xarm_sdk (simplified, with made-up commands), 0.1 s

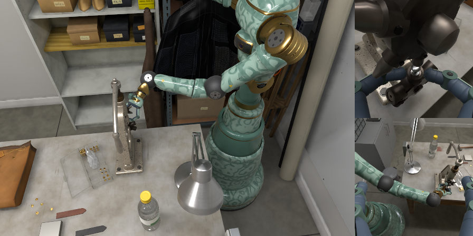R 358 -90 562, 0 87 -50, 100 2 5, 83, tips 0 -50 96, 0 49 97. L 551 118 113, 62 61 -49, 71 -71 0, 15, tips 0 13 84, 0 -12 85. Camera 489 750 832, -13 -64 -76, -98 20 1
right.set_servo_cartesian([358.1, -90.0, 561.9, 174.8, -59.9, 95.8])
right.set_gripper_position(850)
right.move_thumb(0.0, -49.5, 96.4)
right.move_index(0.0, 49.0, 96.9)
left.set_servo_cartesian([551.4, 118.3, 112.6, 179.5, -60.3, 45.4])
left.set_gripper_position(150)
left.move_thumb(0.0, 13.2, 84.4)
left.move_index(0.0, -12.4, 85.1)

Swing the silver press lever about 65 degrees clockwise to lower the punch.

right.set_servo_cartesian([358.0, -90.0, 561.9, 174.8, -59.8, 95.8])
left.set_servo_cartesian([549.4, 116.2, 112.6, 179.5, -60.3, 45.4])
left.set_gripper_position(151)
left.move_thumb(0.0, 13.1, 84.3)
left.move_index(0.0, -12.3, 85.2)
